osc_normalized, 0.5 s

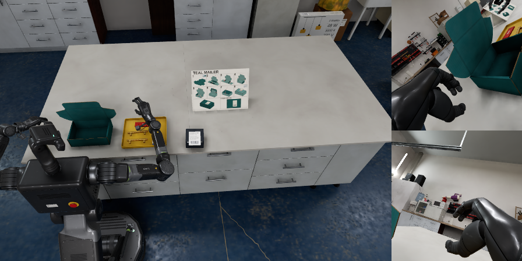R 604 -300 209, 72 58 -38, 45 2 89, 51, tips 15 14 124, 24 80 125, 6 79 125, -10 40 66, -21 39 60. L 505 274 153, 32 -27 -91, -69 59 -43, 24, tips 15 -27 124, 24 -66 125, 6 -66 125, -10 -40 66, -21 -39 60. Base. Camera -705 -598 1466, 65 -5 -76, -8 -100 0

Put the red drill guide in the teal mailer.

[0.437, -0.094, -0.520, 0.053, 0.640, -0.505, -0.06, 0.000, 0.000, 0.000, 0.000, 0.000, 0.000, 0.000, 0.000, 0.000, 0.000, 0.000, 0.000, 0.000, 0.000, 0.000, 0.002, 0.001, -0.002, 0.000, 0.000, 0.000, 0.50, 0.000, 0.000, 0.000, 0.000, 0.000, 0.000, 0.000, 0.000, 0.000, 0.000, 0.000, 0.000, 0.000, 0.000, 0.000, 0.000, 0.000, 0.000]
